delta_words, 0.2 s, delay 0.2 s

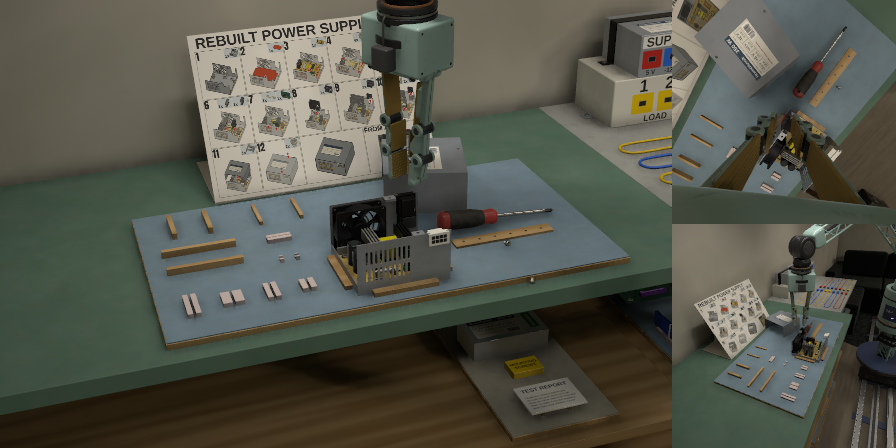R 89 679 1502, 0 100 0, 68 0 -73, 30. Base. Camera 816, -2 46 89, 100 3 0

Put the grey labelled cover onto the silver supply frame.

R right 7 down 4 away 34 ccw 28 open 40 B500500500
